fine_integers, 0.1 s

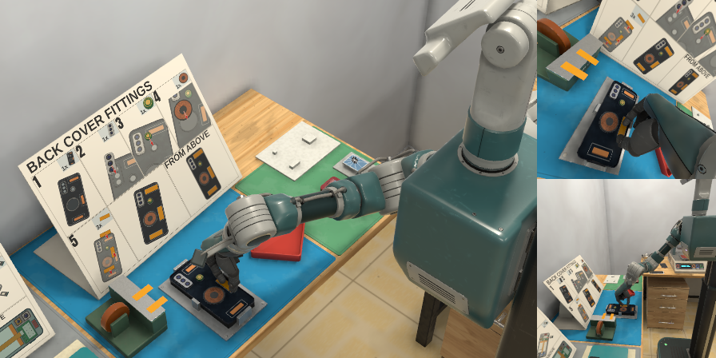R 438 141 38, -19 1 -98, 97 -12 -19, 9, tips 15 28 124, 16 61 124, 6 44 74, -10 40 66, -21 39 59. Base. Camera -302 811 1294, 48 -52 -70, -74 -67 -1
43789,14137,3777,-22450,-19823,2040,891,1479,2834,12424,1564,6092,12431,642,4358,7404,-993,3992,6566,-2096,3869,5934,0,0,0

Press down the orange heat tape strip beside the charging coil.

44280,14133,4925,-22478,-19795,2083,1527,1474,2863,12455,1364,7392,12631,637,4349,7403,-998,3992,6566,-2055,3865,5970,16,2,3
